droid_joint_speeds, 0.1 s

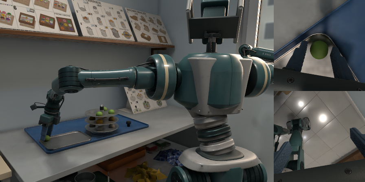R joints 44 103 -20 129 -67 102 -145, 270 -382 270, 0 0 -100, 0 -100 0, 110. L joints 96 91 -117 78 -99 61 61, 352 675 34, 9 24 -97, 93 -36 0, 44. Torso joints 393. Base. Camera -722 510 419, 95 -26 -15, -26 -97 2

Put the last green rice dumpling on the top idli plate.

[-0.02, -0.03, 0.04, 0.00, -0.01, 0.03, 0.02, 0.00, -0.03, -0.04, -0.02, -0.04, 0.03, -0.04, 0.00, 0.73, 0.000, 0.000, 0.000, 0.00]
